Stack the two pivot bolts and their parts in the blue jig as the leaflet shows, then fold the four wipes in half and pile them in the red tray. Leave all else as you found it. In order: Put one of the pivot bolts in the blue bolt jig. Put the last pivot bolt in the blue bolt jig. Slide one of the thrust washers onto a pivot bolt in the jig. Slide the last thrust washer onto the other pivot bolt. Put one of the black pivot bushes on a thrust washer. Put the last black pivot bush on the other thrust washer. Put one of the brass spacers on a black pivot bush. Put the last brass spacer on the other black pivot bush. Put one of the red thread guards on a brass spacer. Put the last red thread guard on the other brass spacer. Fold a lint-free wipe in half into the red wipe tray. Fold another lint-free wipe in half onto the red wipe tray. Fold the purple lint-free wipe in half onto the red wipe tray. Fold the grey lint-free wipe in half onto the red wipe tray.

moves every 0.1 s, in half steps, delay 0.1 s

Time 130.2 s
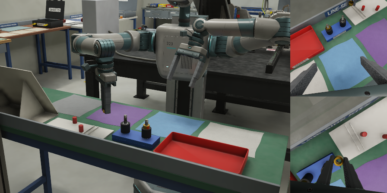C520 R462629563500600500457500590027e424571640 L539607594465589471437500577128e642544585

R581482499501486499500
R575488496500490500500
R568494498500492500500
R554502497
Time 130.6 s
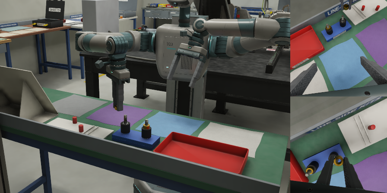C520 R474626563500600500450500587027e430568636 L539607594465589471437500577128e643545585

R540508500
R524514502499498499500
R511518503
R504516501
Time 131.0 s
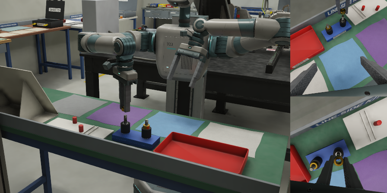C520 R480627562500600500448500586027e433568633 L539607594465589471437500577128e643545585

R501514501
R500506503500500500500
R500502503
hold
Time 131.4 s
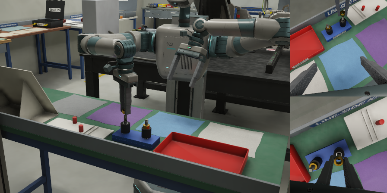C520 R481630562500600500448500586027e433570633 L539607594465589471437500577128e643545585

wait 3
R499500501
hold
hold
R499502504
R499506504
